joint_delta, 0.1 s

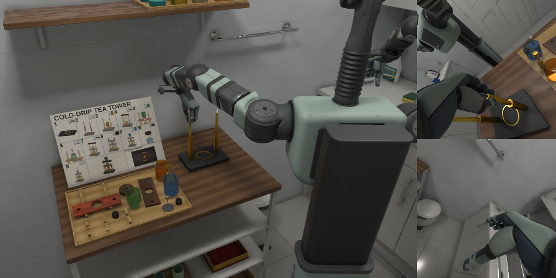R joints 164 52 58 126 75 -16 -20, 419 -237 427, 0 0 -100, 100 0 0, 81, tips 13 -10 103, 18 89 104, 3 90 105, -11 90 102. L joints 109 41 3 41 -43 -105 -125, 467 451 219, 0 1 -100, 73 68 1, 3, tips 13 -31 104, 19 -49 105, 5 -46 103, -8 -36 46. Torso joints 757. Base. Camera -768 359 879, 85 1 -52, 1 -100 0

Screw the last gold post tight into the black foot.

R501501500503500500502500 L492418390495397476333497t500486495i499508497m500503498r500500500 T501 B500500500
